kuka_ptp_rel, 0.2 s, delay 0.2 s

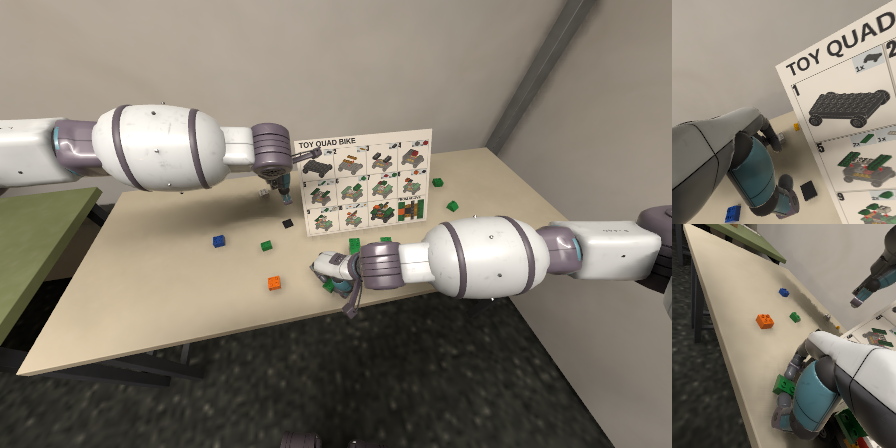R joints 101 39 -107 129 32 -52 52, 485 51 5, 0 0 -100, 56 83 0, 13, tips 24 34 133, 26 81 135, 9 55 84. L joints 116 52 -101 119 46 -89 107, 705 230 135, 1 0 -100, -81 -58 -1, 26, tips 24 -26 133, 25 -90 135, 9 -55 93. Torso joints 423. Base. Head 6 51. Camera 217 8 610, 63 7 -77, 11 -99 0

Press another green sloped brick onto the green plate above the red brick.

R: PTP_REL {A1 0.81, A2 0.19, A3 0.51, A4 0.73, A5 1.19, A6 -0.55, A7 -0.19}
R: GRIP(0.0)
R: SET_middle({middle_x 0.0, middle_y 0.0, middle_z -1.2})
L: GRIP(26.4)
